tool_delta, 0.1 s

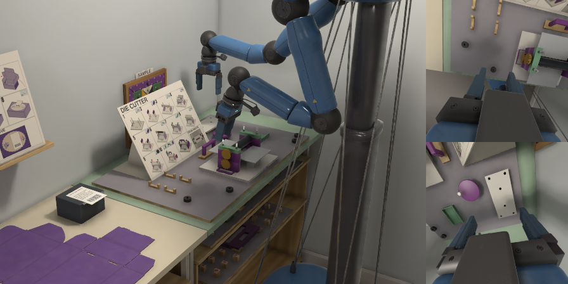R -9 791 2437, 0 100 -1, -80 1 60, 94. L 43 772 1869, -22 97 13, 52 0 86, 46. Base. Camera 1001, 0 39 92, 100 -1 0

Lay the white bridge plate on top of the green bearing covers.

R481520500499498489500 L500500500 B500500500
